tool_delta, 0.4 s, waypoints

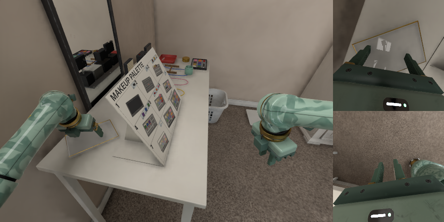R 324 434 306, 27 96 5, 24 -2 -97, 28. L -314 462 433, -1 94 35, 100 0 2, 95. Base. Camera 488, 0 62 78, 100 0 0

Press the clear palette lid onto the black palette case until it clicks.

R500500500 L466496493494499519500 B500500500
